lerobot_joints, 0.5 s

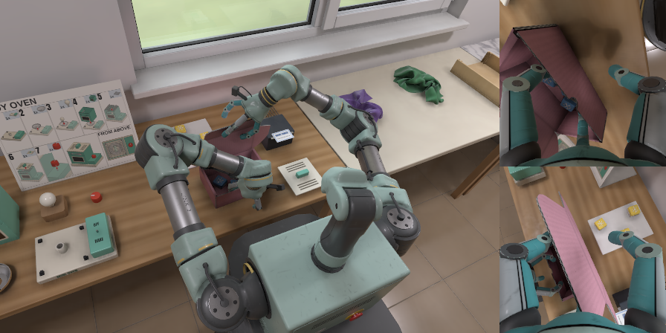R joints 85 28 -60 93 -115 93 -93, 564 -10 236, 20 63 -75, 67 -65 -36, 87, tips 0 -51 147, 44 26 147, -45 26 147. L joints 109 8 -116 123 -133 77 -77, 426 -23 51, 36 -10 -93, -93 -7 -36, 87, tips 0 51 146, 45 -26 147, -44 -25 147. Torso joints 276. Base. Camera -146 282 975, 56 -29 -77, -40 -92 6
{"right_j1.pos": 85.1, "right_j2.pos": 27.7, "right_j3.pos": -59.6, "right_j4.pos": 93.3, "right_j5.pos": -115.2, "right_j6.pos": 92.6, "right_j7.pos": -92.6, "right_grip.pos": 61, "right_thumb_x.pos": 0.0, "right_thumb_y.pos": -51.4, "right_thumb_z.pos": 146.7, "right_index_x.pos": 44.3, "right_index_y.pos": 25.7, "right_index_z.pos": 146.7, "right_middle_x.pos": -45.0, "right_middle_y.pos": 25.6, "right_middle_z.pos": 146.6, "left_j1.pos": 108.6, "left_j2.pos": 8.1, "left_j3.pos": -115.8, "left_j4.pos": 123.4, "left_j5.pos": -132.5, "left_j6.pos": 76.5, "left_j7.pos": -77.2, "left_grip.pos": 61, "left_thumb_x.pos": 0.0, "left_thumb_y.pos": 51.4, "left_thumb_z.pos": 146.3, "left_index_x.pos": 44.8, "left_index_y.pos": -25.8, "left_index_z.pos": 146.5, "left_middle_x.pos": -44.5, "left_middle_y.pos": -25.3, "left_middle_z.pos": 146.6, "t1.pos": 276.2, "forward.pos": 0.0, "left.pos": 0.0, "turn_left.pos": 0.0}

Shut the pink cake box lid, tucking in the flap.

{"right_j1.pos": 81.5, "right_j2.pos": 32.7, "right_j3.pos": -51.4, "right_j4.pos": 83.8, "right_j5.pos": -103.1, "right_j6.pos": 95.3, "right_j7.pos": -95.0, "right_grip.pos": 62, "right_thumb_x.pos": 0.0, "right_thumb_y.pos": -51.6, "right_thumb_z.pos": 146.7, "right_index_x.pos": 45.1, "right_index_y.pos": 26.0, "right_index_z.pos": 146.4, "right_middle_x.pos": -44.9, "right_middle_y.pos": 25.8, "right_middle_z.pos": 146.6, "left_j1.pos": 109.1, "left_j2.pos": 8.3, "left_j3.pos": -115.5, "left_j4.pos": 123.5, "left_j5.pos": -131.9, "left_j6.pos": 76.6, "left_j7.pos": -77.6, "left_grip.pos": 61, "left_thumb_x.pos": 0.0, "left_thumb_y.pos": 51.1, "left_thumb_z.pos": 146.3, "left_index_x.pos": 45.1, "left_index_y.pos": -25.9, "left_index_z.pos": 146.4, "left_middle_x.pos": -43.5, "left_middle_y.pos": -25.4, "left_middle_z.pos": 146.6, "t1.pos": 271.5, "forward.pos": 0.0, "left.pos": -0.1, "turn_left.pos": 0.0}
